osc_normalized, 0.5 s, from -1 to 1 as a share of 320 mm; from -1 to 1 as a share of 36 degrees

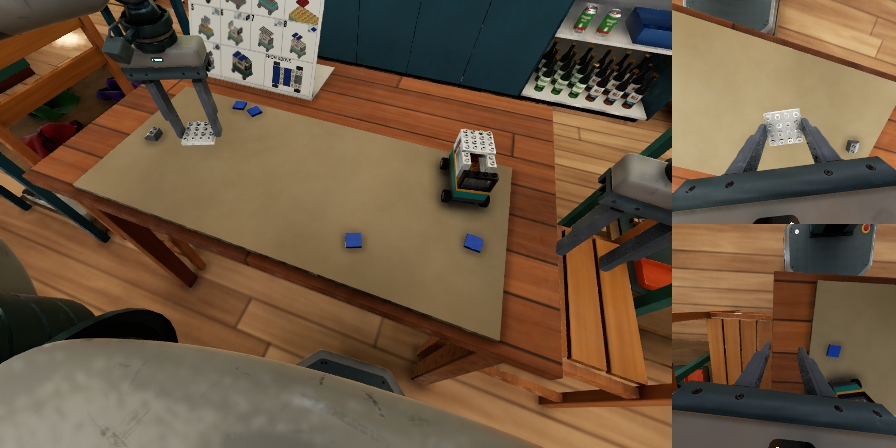R 425 -299 115, 0 0 -100, 19 98 0, 50. L 509 418 130, 0 1 -100, -33 95 0, 63. Base. Camera 122 20 515, 53 15 -84, 27 -96 0

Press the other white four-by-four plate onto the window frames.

[0.001, -0.001, -0.001, 0.000, 0.000, 0.000, 0.22, 0.060, -0.446, 0.136, -0.009, -0.011, -0.087, 0.18, 0.000, 0.000, 0.000]
